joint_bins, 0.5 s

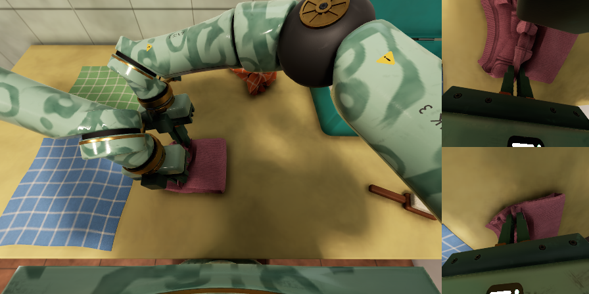R joints 109 -21 -117 60 -96 101 44, 447 96 814, -16 -24 -96, 0 -97 25, 7. L joints 112 38 -119 140 -131 66 -91, 346 96 815, 7 -25 -97, -1 -97 25, 8. Torso joints 222. Base. Head 0 60. Camera 184 0 1238, 50 0 -87, 0 -100 0

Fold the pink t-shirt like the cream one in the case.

128 118 127 113 130 134 121 99 133 138 126 132 132 127 121 99 128 128 128 128 128 128
